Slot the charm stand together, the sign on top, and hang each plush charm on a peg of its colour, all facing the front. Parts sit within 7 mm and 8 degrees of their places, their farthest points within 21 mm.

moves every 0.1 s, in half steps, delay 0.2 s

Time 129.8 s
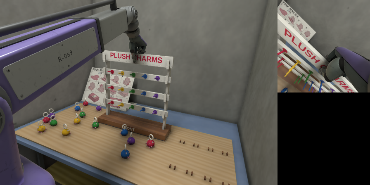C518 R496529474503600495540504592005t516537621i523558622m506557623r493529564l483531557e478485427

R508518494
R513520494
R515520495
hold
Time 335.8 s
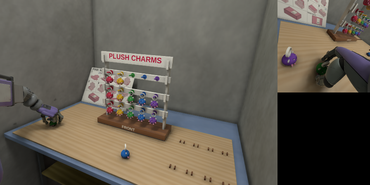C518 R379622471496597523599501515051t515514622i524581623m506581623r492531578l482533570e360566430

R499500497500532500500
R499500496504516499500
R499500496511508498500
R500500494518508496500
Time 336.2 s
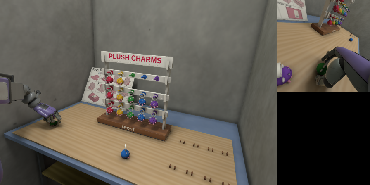C518 R379623471503597523599500485051t515514622i524581623m506581623r492531578l482533570e357567437

R498500493523512495500
R498500493528514493500
R498502493528512493500
R498502493528512493500
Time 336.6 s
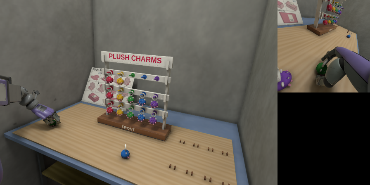C518 R379623470509593536597500476051t515514622i524581623m506581623r492531578l482533570e354570432

R500500494524510493500
R499500496517508495500
R499500497510504497500
R501500498504502499500
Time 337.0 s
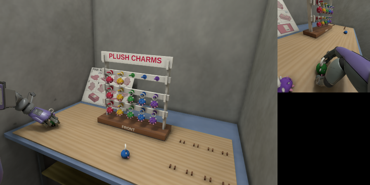C518 R379623470517584551595500469051t515514622i524581623m506581623r492531578l482533570e351573428

hold
hold
hold
hold
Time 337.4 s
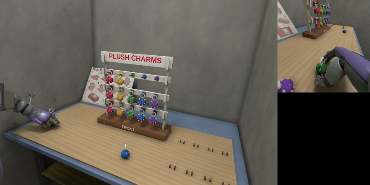C518 R379623470519582554594500467051t515514622i524581623m506581623r492531578l482533570e351574427

Rt500502500i500495500m500497500
R500502500t500506500i500492500m500494500
Rt500509500i500489500m500491500
Rt500510500m500489500
Ri500497500m500495500
Rt500494500i500502500m500496500
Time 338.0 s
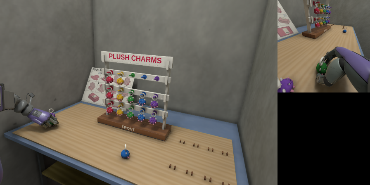C518 R379624470519582554594500467035t515522622i524571623m506572623r492531578l482533570e350575427

Rt500499499i499498500m500498499l501500500
Rt501505498i499495499m500495498r500499496l501499497
Rt501512497i499492499m500493498
Rt501511498r500499496l502499496
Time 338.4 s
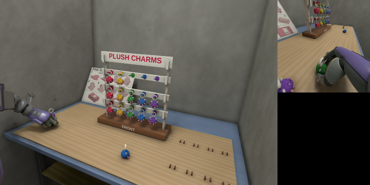C518 R379623470519582554594500467035t515520622i523571623m506569623r492531578l482533570e350575427

Rr500499496l502500496
Rr500499496l502500496
R503494499i500495499r500499496l501499496
R503480497r500499496l501499496
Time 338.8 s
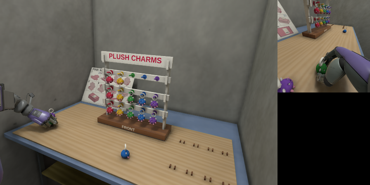C518 R379623470519582554594500467031t515521621i523568622m506568622r492530573l483531565e350575427

R510464497
R536448494500498500500r500499496l500500497
R565440489
R584440485r500499496l500500498
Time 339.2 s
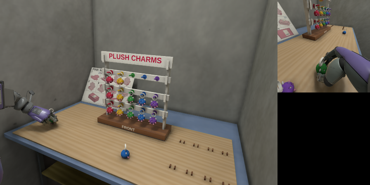C518 R382617470518582554595500467031t515521621i524568622m506567622r492529569l484530560e353569426

R593442484499498502500
R597442483r500500497l500500499
R599440484498500499500
R599442484499500497500
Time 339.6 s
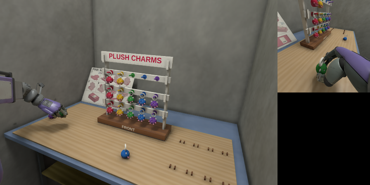C518 R398606467517583554595501469031t515521621i524568622m506567622r492528566l483530558e366561423

R596442485r500501498
R597442483500498500500
R597442483
R597442483
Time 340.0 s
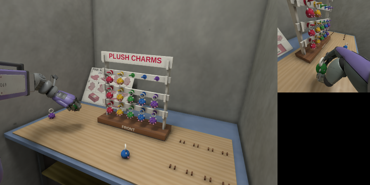C518 R418594464516583553595501469031t515521621i524568622m506567622r492529565l483531557e383550418

R597442483
R597442483498500499500
R599442484498498499500
R599442484
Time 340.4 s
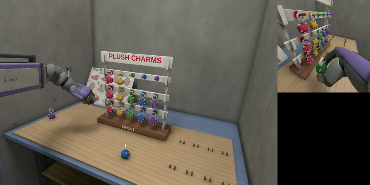C518 R439582460515584553595501470031t515521621i524568622m506567622r493529564l483531557e400540414

R597442483
R597442483501500498500
R597442483
R597442483500498500500
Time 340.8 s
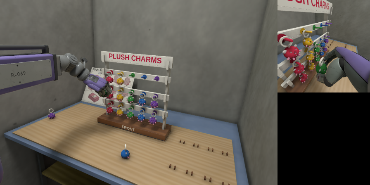C518 R460570457514584552596501471031t515521621i524568622m506567622r492529564l483531557e416530412

R595444485
R586452492498500499500
R567466502
R547482517
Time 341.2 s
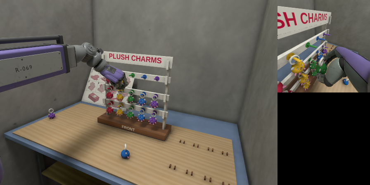C518 R480558454513585552596502473031t515521621i524568622m506567622r492529564l483531557e433520410

R528496523
R511500517
R502500505
hold
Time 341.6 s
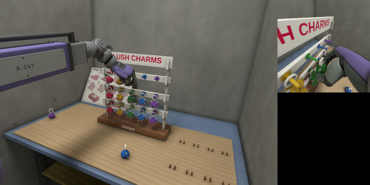C518 R489555457513585551596501473031t515521621i524568622m506567622r492529564l483531557e443516414

hold
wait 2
R505502510
R510504525
R513506530
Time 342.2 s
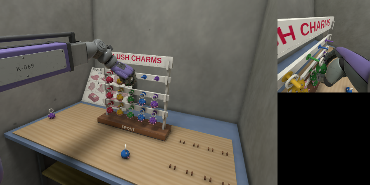C518 R489555458514585551596501472031t515521621i524568622m506567622r492529564l483531557e443517414

R511506529500502500500
R510508520
R507508511t500508499i499496500m500496499
R503504503t500503500i500499500m500499500
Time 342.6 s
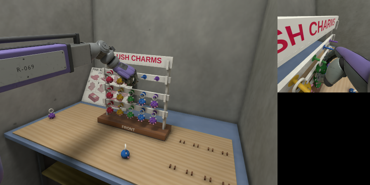C518 R491557464514585551596501472031t515521621i524568622m506567622r492529564l483531557e445518420

Rt500499500i500501500m500501500r499500500
Rr500500501
Rr501500500
Rr500500499
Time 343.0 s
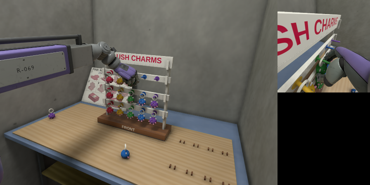C518 R492558465514585551596501472034t515520622i524569623m506569623r493529565l483531557e446519422

Rt500499500i500501500m500501500r500500499
hold
Ri500501500m500501500
Ri500501500m500502500r500500503l500500502
Rt500501500i500502500m500504500r499501507l500500505
Ri500503500m500504500r499501505l500501509
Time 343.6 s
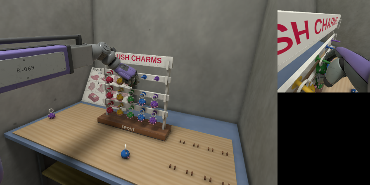C518 R492558466514585551596501472036t515519622i524570623m506570623r493529565l483531557e446519422

Ri500504500m500504500r499500503l500501507
Rt500499500m500503500r499501503l500501503
Rt500499500i500502500r500501503l500501502
Rr500501503l500501502
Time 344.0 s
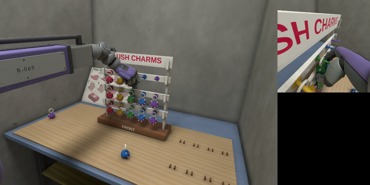C518 R492558466514585551596501472039t515520622i524574623m506574623r492530571l482531564e446519422

Rr500501503l500501503
Rr499501503
Rt500499500i500502500m500502500l500501502
Rr500500502l500501502
Rl500500502
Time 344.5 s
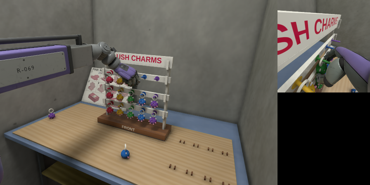C518 R492558466514585551596501472043t515519622i524576623m506577623r491531577l482532568e446519422

hold
Rl500500502
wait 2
R495498485t500498500i500501500m500501500
R488500468500498500500
R487504447500494500500
R493510436498486499500
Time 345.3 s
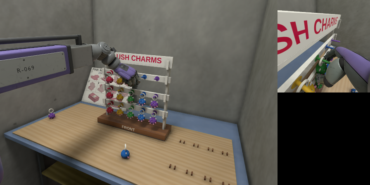C518 R491558465514585551596501472044t515518622i524577623m506578623r492531578l482533570e445519422

R505520443494476498500
R517528457491468497500
R521532465489464496500
R520532467490464499500
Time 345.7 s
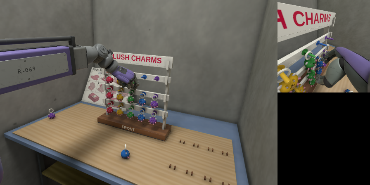C518 R490562452508586550599499485047t515517622i524578623m506579623r492531578l482533570e446522405

R518532466490464499500
R518534466491462497500
R516534466491462495500
R513534464493462495500
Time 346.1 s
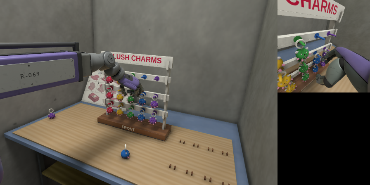C518 R494569446497590544599497512047t515517622i524578623m506579623r492531578l482533570e454527396

R510532465492462497500
R510534465491462497500
R508536465491462497500
R506534464493462495500
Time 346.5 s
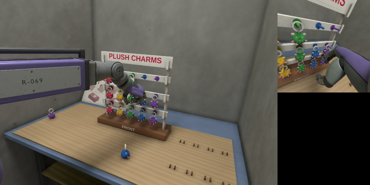C518 R496576439489592538593496536047t515517622i524578623m506579623r492531578l482533570e459531389

R506536464493462495500
R504536463493462495500
R502536465494462498500
R500538464495462496500
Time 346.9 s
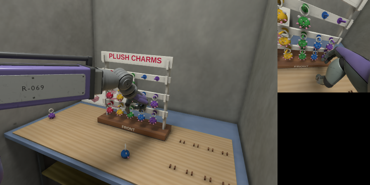C518 R497585431482595528578496563047t515517622i524578623m506579623r492531578l482533570e468538380

R499538461495462496500
R497538461495462496500
R494538462495460496500
R492538463495462496500
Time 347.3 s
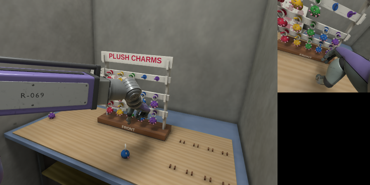C518 R497592424479596520560497580047t515517622i524578623m506579623r492531578l482533570e473542375

R492538463495462496500
R490540462496462499500
R489540460496460499500
R486540461497462497500
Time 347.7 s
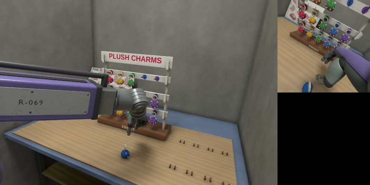C518 R495600416477597511536498593047t515517622i524578623m506579623r492531578l482533570e479548370

R487540470499470497500
R488540479498480499500
R489538488498488499500
R491532495
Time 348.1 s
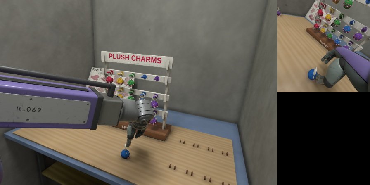C518 R492609408477597503510499599047t515517622i524578623m506579623r492531578l482533570e483555366

R494520498
R498506499
hold
hold
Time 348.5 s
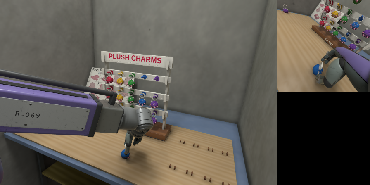C518 R491616406477597501505500600047t515517622i524578623m506579623r492531578l482533570e483560366

hold
hold
hold
R498500499
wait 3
R497512501
R496524501t500501500i500498500m500499500
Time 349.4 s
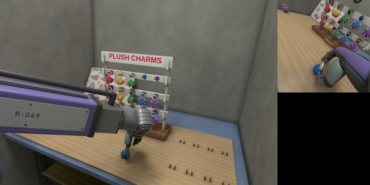C518 R490616406478597501505500600047t515517622i524578623m506579623r492531578l482533570e483560366

R494530500t500505500i500495500m500495500
R494528500t500508500i500492500m500492500
R496518501t500510500i500496500m500490500
Rt500503500i500497500m500498500
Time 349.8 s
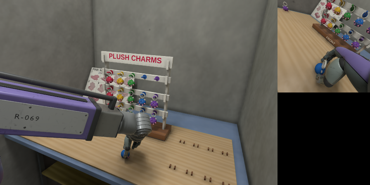C518 R489622407477597501505500600038t515520622i524573623m506574623r492531578l482533570e482565366

Rt500497500i500497500m500502500
hold
hold
Rt500504499i499501500m500497499l501500500
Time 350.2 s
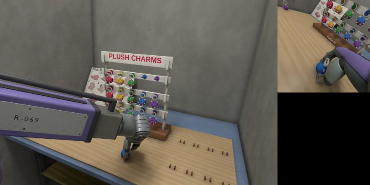C518 R489623407478597501505500600036t515521622i524570623m507574623r492531578l482533570e482566367

Rt500510499i499499500m500495499r500499496l501499497
Rt501512498i499498500m500494499l502499496
Rt500508499r500499496
Ri500495499r500499496l502500496
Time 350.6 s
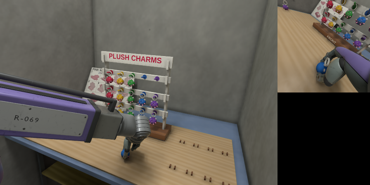C518 R489623407478597501505500600034t515522622i523571623m507573623r492531577l482532569e482566367

Rt500508498m499494499r500499496l501499496
R500498500500506500500r500499496
R498496499500512500500t500509498r500499496l501499496
R499496497500522500500r500499496l501500496
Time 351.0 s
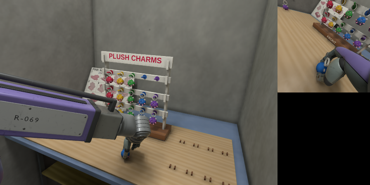C518 R489623407478597501505500600033t515523622i524569623m506572623r492530572l483531563e482566367

R501496498500530500500r500499496
R501498498500534500500t500510498r500499496l500500498
R499502497500532500500r500500496l500500498
R499502497500526500500
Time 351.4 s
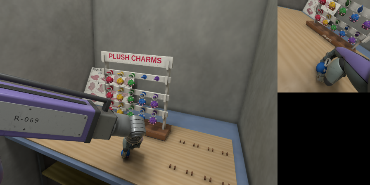C518 R489622407478597505523500597033t515523622i524569623m506572623r492528568l484531559e478565365

R499502497500518500500m500494498r500500497
Ri499495499r500500497
Rt501511497
Rm500493498
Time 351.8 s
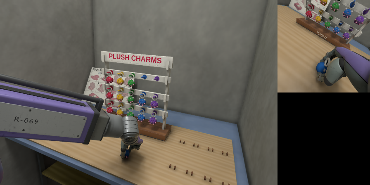C518 R489623407479597509539500592033t515523622i524570623m506572623r492528565l483531557e473565363

hold
Rt501508499i499496500m500495499
Rt500503500i500498500m500498500r500500499
Rt500499500i500500499m500501500r500500501
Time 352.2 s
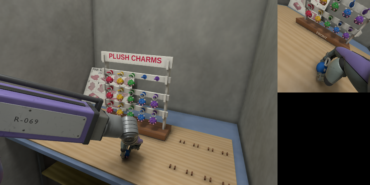C518 R489623407479597509539500592032t515524622i524570623m506572623r492528565l483531557e472565363

Ri500501500r500500501
Rt500499500i500501500m500501500r500500499
R500500500t500499500i500501500r500500499
Rt500497500i500503500m500503500
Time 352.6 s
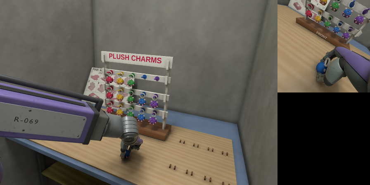C518 R489623406479597509539500592036t515522622i524572623m506574623r492528565l483530557e472565363

Rt500495500i500506500m500505500r500500503l500500502
Rm500506500l500500505
Rm500502500r499502507l499501510
Ri500502500r499501506
